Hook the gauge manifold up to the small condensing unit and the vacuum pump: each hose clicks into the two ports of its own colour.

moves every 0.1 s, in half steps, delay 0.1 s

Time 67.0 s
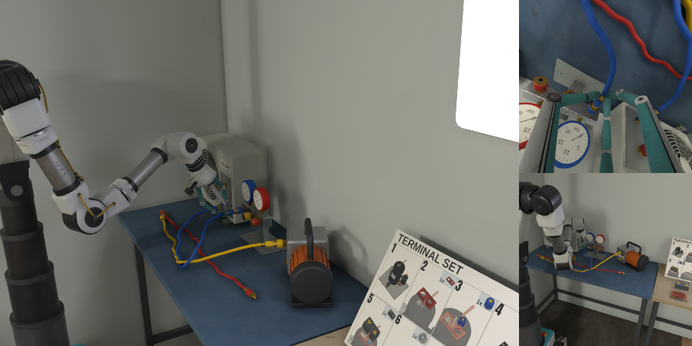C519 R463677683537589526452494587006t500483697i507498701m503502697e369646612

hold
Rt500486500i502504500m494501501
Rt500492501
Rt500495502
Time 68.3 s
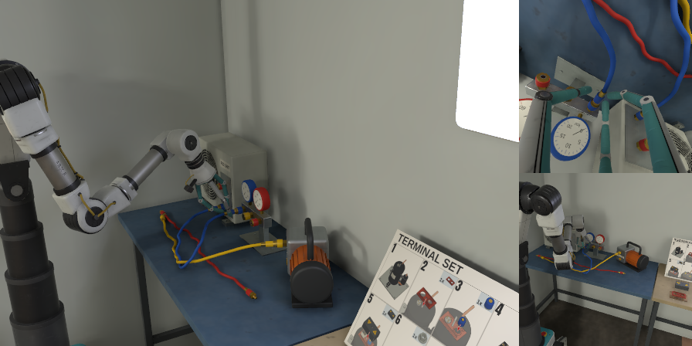C519 R462674683537589527451494587026t500463699i509505700m491505699e370646612

R477452449500528500500
R484466413500544500500e464512495
R499480386500556498500e463512489
R517492369500566498500e470510488
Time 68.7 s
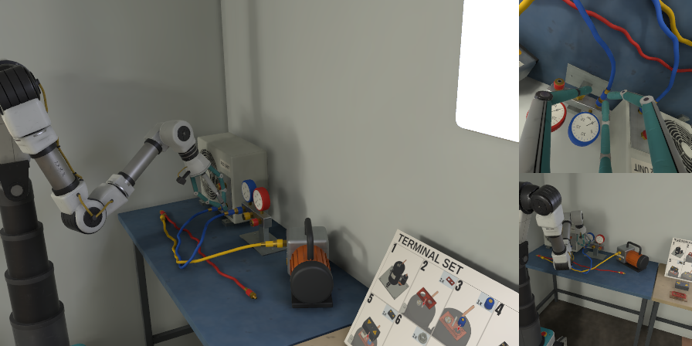C519 R460667676540589522463493593026t500463699i509505700m491505699e368646613

R533498362498570498500e484506489
R541500359498572500500
R547502358498572500500
R549504359498572500500
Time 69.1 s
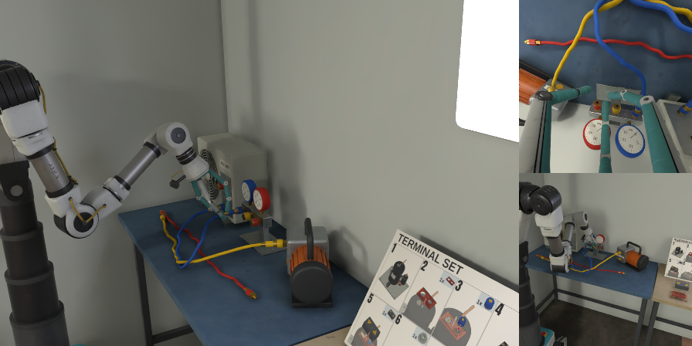C519 R465666653546589506500493600026t500463699i509505700m491505699e364648611

R551508359498572498500
R553518361498572498500
R552532365498572498500
R549554373498572498500
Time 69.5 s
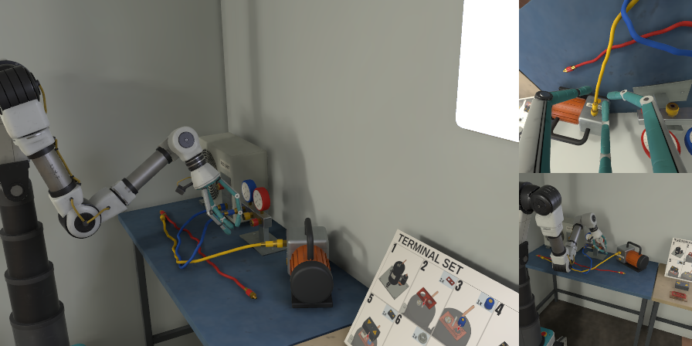C519 R473668629544589487539493592026t500463699i509505700m491505699e367647610

R545572384498570498500
R536584405498560498500
R528584428498546498500
R518572450498530498500
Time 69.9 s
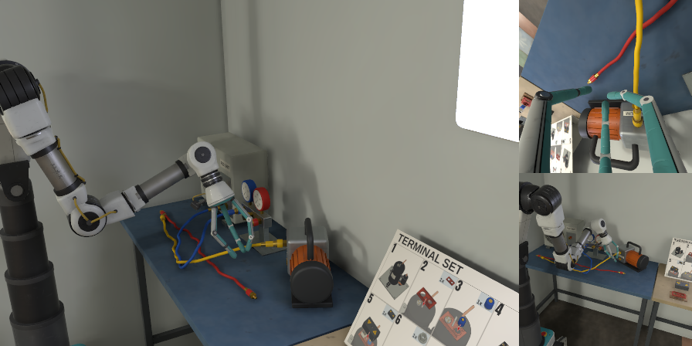C519 R481678608536588471571493570026t500463699i509505700m491505699e372646610

R511556465
R504538478
R500524488500502500500
R499512494
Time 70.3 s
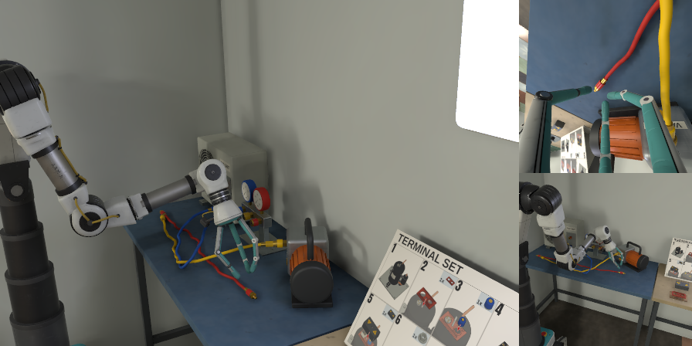C519 R483689601533588466580494560026t500463699i509505700m491505699e373645609

hold
hold
hold
hold
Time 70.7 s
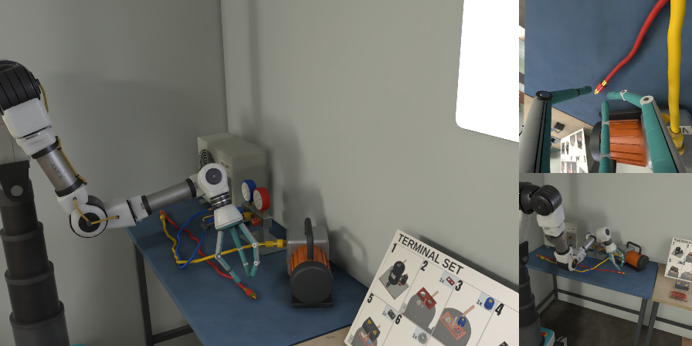C519 R484691600533588466580493559026t500463699i509505700m491505699e373646608

R499516504500506500500t500505500i496498500m504498500
R499536506500512498500
R498548508500514498500t500505500i496498500m504498500
R499546506500512498500t500505500i496498500m504498500
R497536504t500505500i496498500m504498500
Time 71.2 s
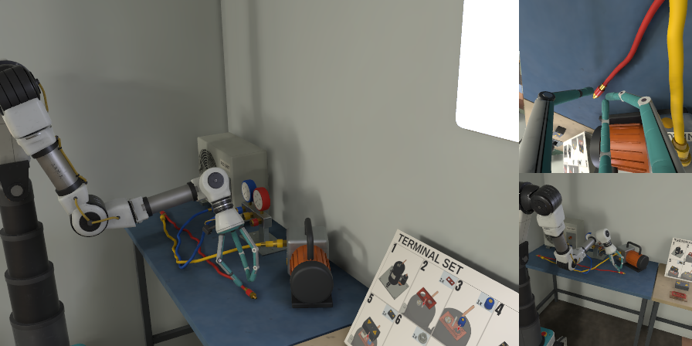C519 R484696600531588464583493555018t500468699i506503700m494503699e373645609

R498526502500504500500t500505500
R496518501t500505500
R494512501t500505500
R494504499t500505500
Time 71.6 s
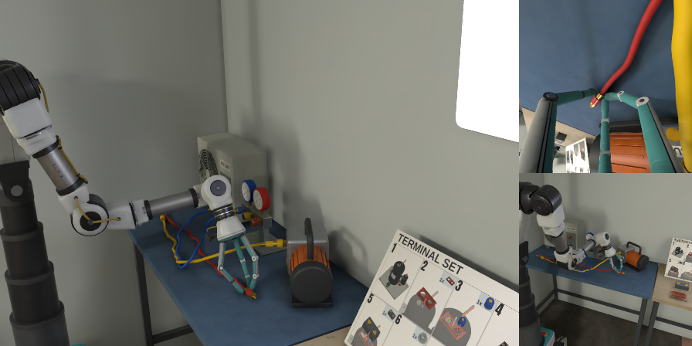C519 R484701600530588463585493552012t500474699i505502700m495502700e373645610

Rt500505500
Rt500505500
R496500499t500501500
Rt500512496i483490492m518490492
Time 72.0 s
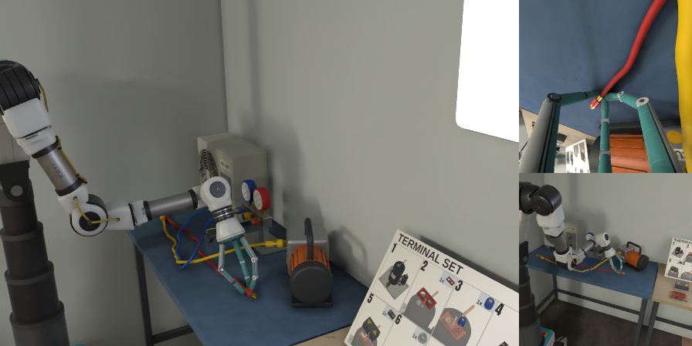C519 R483702600530588463585493553008t500479700i504503700m494502701e373645610

Rt500524490i468481481m533482481
Rt500533486i458476472m543476472
Rt500525490i466480479m535481479
Rt500522492i469482483m532483482
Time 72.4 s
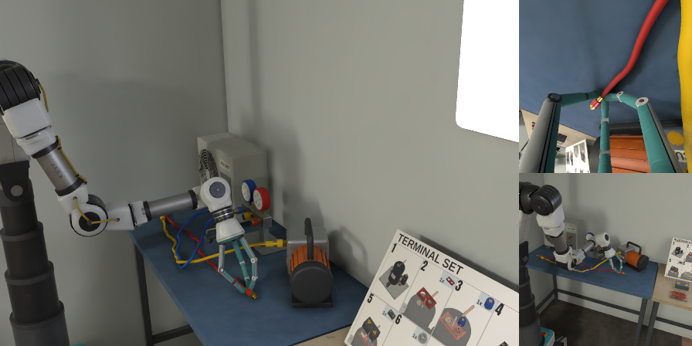C519 R483702600530588463585493553004t500482698i503502699m496501700e372645610

hold
R498490502
R498476502500498500500
R495456503500492500500
R493436507502480500500
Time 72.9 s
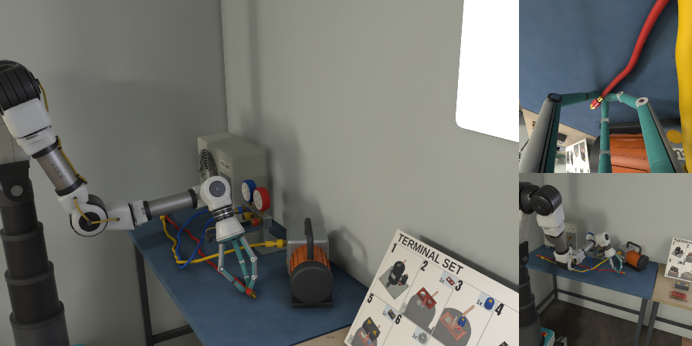C519 R483701600530588463585493553004t500482698i503502699m496501700e372645610

R485418513502464500500
R480402521502448500500t500525490i466480479m535481479
R472396529502438502500t500528489i462478476m539478476
R469394537502432502500t500531487i459476473m542476472
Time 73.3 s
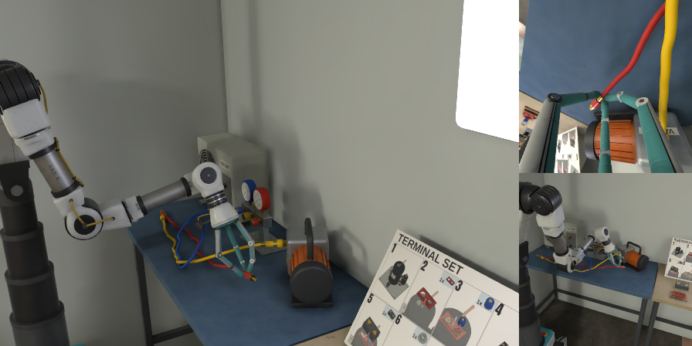C519 R481686604538589473569493572004t500482698i503502699m496501700e368647606

R460402547501430504500
R455412556501428504500
R446428569501428504500t500531487
R441448576501428504500
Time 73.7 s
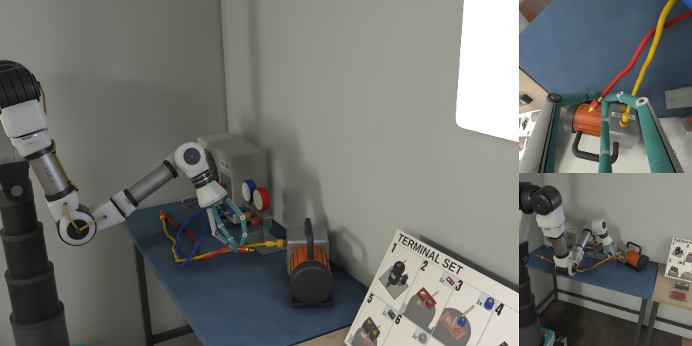C519 R476673612543589488540493591004t500482698i503502699m496501699e366648601

R437468586501428504500
R438484590501430504500
R443498595501430506500
R449506598501430506500e497500483
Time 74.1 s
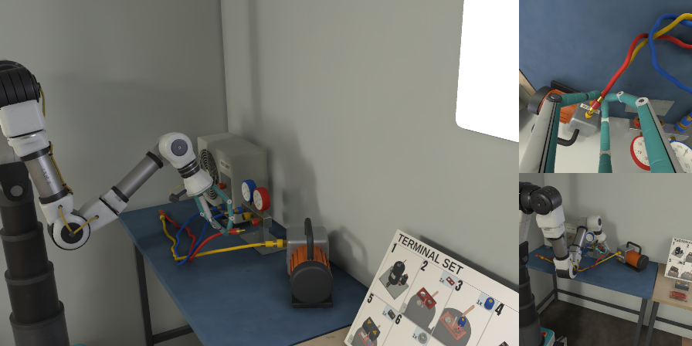C519 R467668627543590505501493600004t500482698i503501699m496501699e363649596

R463516599501430506500e509498485
R480528596501432504500e521494488
R502534584499442504500
R520534565500456502500
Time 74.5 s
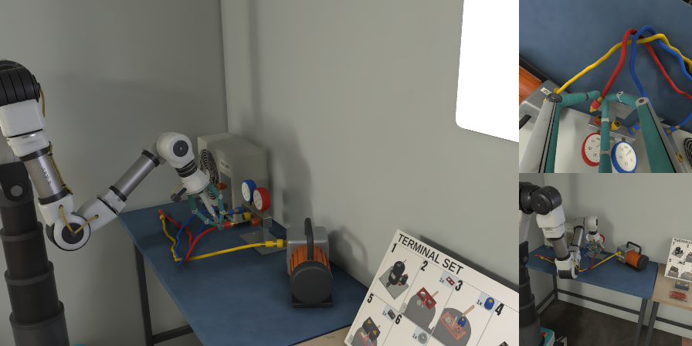C519 R461671643535591520463493593004t500482698i503501699m496501699e364649593

R530526544500472502500
R533518529500484500500
R527510519
R518504514
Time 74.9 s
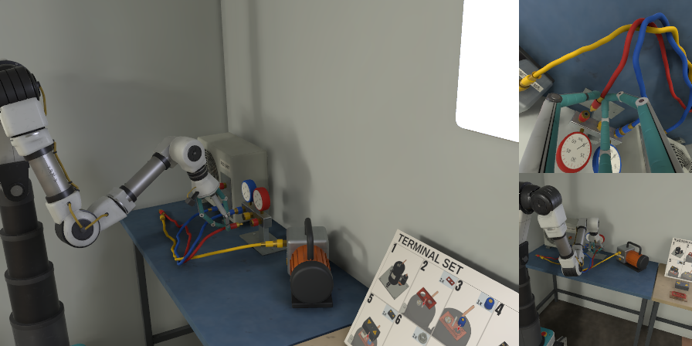C519 R465676651530592525449493585004t500482698i503501699m496501699e370647593

R511500508
R505496505t500524491i466481480m534481480
Rt500521493i469483483m531483483
hold
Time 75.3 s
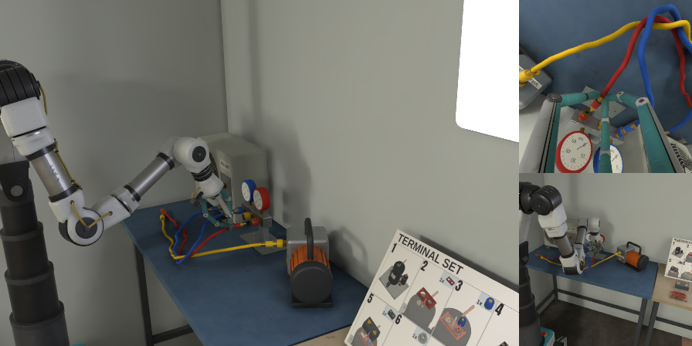C519 R468677652530592526448493585004t500482698i503502699m496501700e372646594

Rt500522492
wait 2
R500498500
R506500501
R510498502
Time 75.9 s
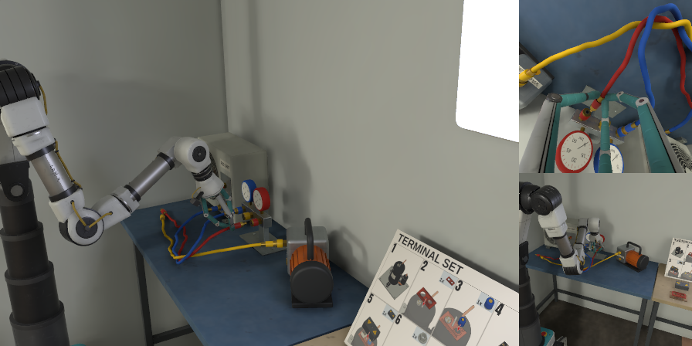C519 R468677652530592526448493585004t500482698i503502699m496501700e373646594

R512496502
R512494502
R509496504500502500500
R509498506
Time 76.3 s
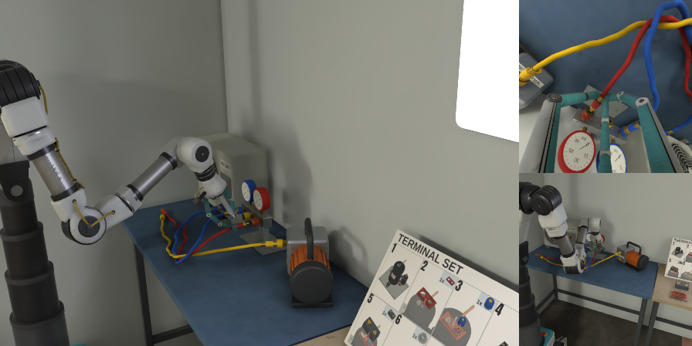C519 R470677653530592526448493585004t500482698i503502699m496501700e374646594

R509500508
R508500510
R508500510500504502500
R508498512500506502500t500523492i467481481m533482481
